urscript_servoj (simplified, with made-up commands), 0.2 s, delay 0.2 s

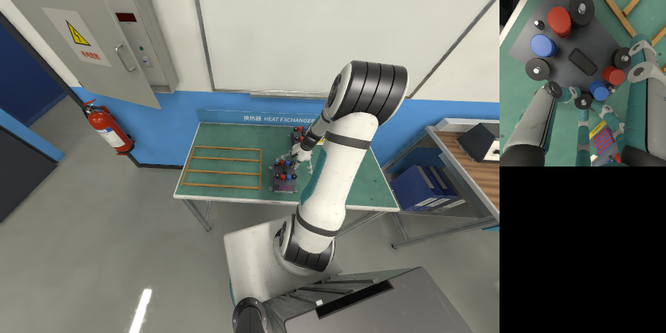R joints 33 27 119 17 36 -15, 462 -211 96, 9 15 -99, 85 -53 0, 22, tips 0 -19 145, 100 -33 139, 13 15 146, -9 16 146, -101 -33 139. Torso joints 692. Base. Camera 12 165 828, 56 -16 -82, -27 -96 0
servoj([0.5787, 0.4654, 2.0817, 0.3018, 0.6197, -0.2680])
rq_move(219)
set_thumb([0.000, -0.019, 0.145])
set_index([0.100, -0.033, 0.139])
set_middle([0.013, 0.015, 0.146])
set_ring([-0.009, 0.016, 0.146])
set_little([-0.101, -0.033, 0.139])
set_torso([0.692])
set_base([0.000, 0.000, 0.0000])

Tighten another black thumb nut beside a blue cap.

servoj([0.5689, 0.4266, 2.1466, 0.3237, 0.5128, 0.1771])
rq_move(242)
set_thumb([0.000, 0.006, 0.128])
set_index([0.093, -0.030, 0.144])
set_middle([-0.006, -0.006, 0.129])
set_ring([0.003, -0.006, 0.130])
set_little([-0.100, -0.032, 0.140])
set_base([0.000, 0.000, 0.0002])
